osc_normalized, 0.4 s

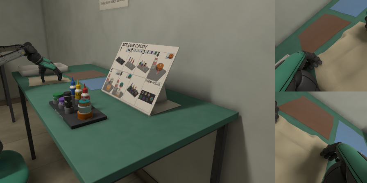R 443 -137 24, 3 9 -100, 99 -14 2, 78, tips 15 1 124, 21 93 125, 4 94 125, -12 94 121, -28 94 108. L 480 50 24, 0 -9 -100, -98 22 -2, 79, tips 15 0 125, 21 -94 125, 4 -94 125, -13 -94 122, -28 -94 107. Base. Camera 70 -1418 334, 62 72 -30, 76 -65 0

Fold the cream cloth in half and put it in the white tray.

[-0.024, 0.010, -0.036, 0.000, 0.000, 0.000, -0.63, 0.000, 0.000, 0.000, 0.000, 0.000, 0.000, 0.000, 0.000, 0.000, 0.000, 0.000, 0.000, 0.000, 0.000, 0.000, -0.020, 0.005, -0.041, -0.009, -0.008, 0.002, -0.64, 0.000, 0.000, 0.000, 0.000, 0.000, 0.000, 0.000, 0.000, 0.000, 0.000, 0.000, 0.000, 0.000, 0.000, 0.000, 0.000, 0.000, 0.000]
